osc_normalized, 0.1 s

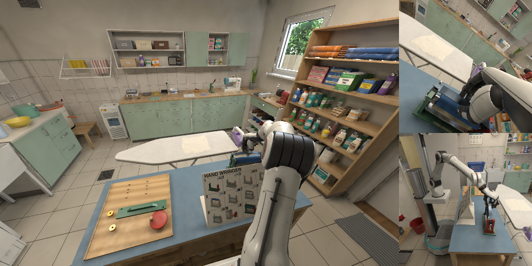R 679 -350 200, 0 0 -100, 100 -9 0, 21, tips 22 45 177, 33 87 178, 9 87 178, -14 61 80, -31 60 73. Base. Camera 30 136 816, 83 -18 -53, -21 -98 0

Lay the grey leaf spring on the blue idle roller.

[-0.002, 0.001, -0.005, -0.006, 0.002, 0.021, 0.91, 0.000, 0.000, 0.000, 0.000, 0.000, 0.000, 0.000, 0.000, 0.000, 0.000, 0.000, 0.000, 0.000, 0.000, 0.000, 0.000, 0.000, 0.000]
